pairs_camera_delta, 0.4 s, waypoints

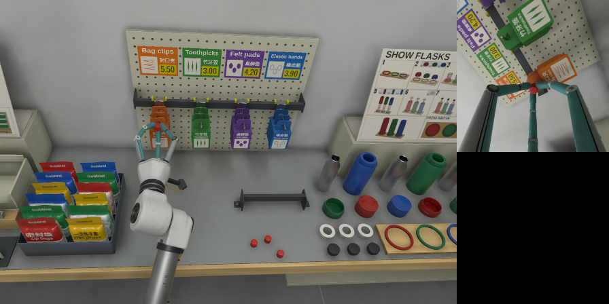R -199 -68 983, -7 -75 66, -91 32 27, 12, tips 0 -11 199, 11 7 198, -12 7 199. Base. Camera 925, 9 -69 -72

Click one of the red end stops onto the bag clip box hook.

position x=+0 y=-5 z=+5 grip=+8 thumb thumb_x=-1 thumb_y=+18 thumb_z=-6 index index_x=-30 index_y=-14 index_z=-15 middle middle_x=+33 middle_y=-17 middle_z=-17 | base forward=+0 left=+0 turn_left=+0.0
